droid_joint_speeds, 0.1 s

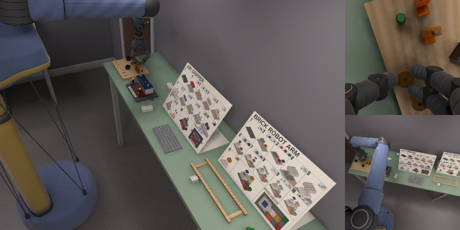R joints 83 14 -110 77 -68 -2 11, 822 7 46, 0 0 -100, -80 60 0, 14, tips 0 -18 176, 15 19 177, -15 18 178. Torso joints 911. Base. Camera -207 -1364 1004, 54 54 -65, 73 -69 4

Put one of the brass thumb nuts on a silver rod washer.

[0.17, 0.10, -0.07, 0.26, 0.01, 0.07, -0.66, 1.00, 0.000, 0.000, 0.000, 0.000, 0.000, 0.000, 0.000, 0.000, 0.000, 0.000, 0.000, 0.000, 0.00]
